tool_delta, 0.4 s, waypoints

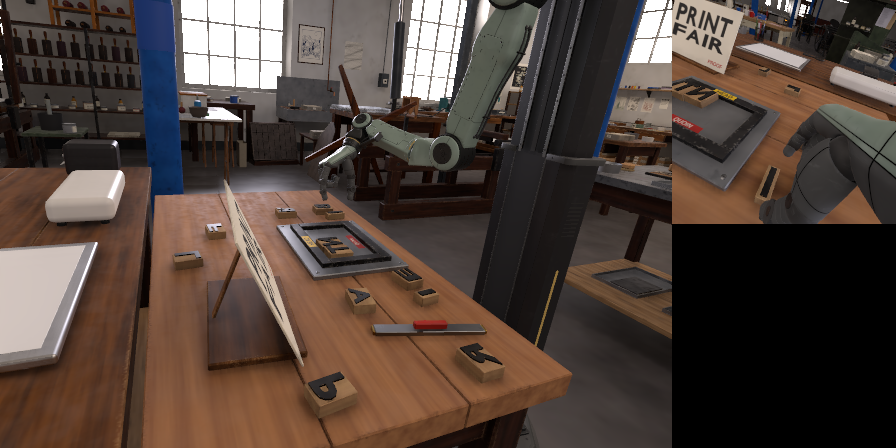R 29 330 1197, 11 93 -34, -90 -5 -44, 45, tips 19 12 149, 19 100 150, 8 52 89, -13 49 80. Base. Camera 403, 3 34 94, 100 -8 0

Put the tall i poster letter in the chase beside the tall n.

R495507531500500500501t500499500i501499500m500500500r500500498
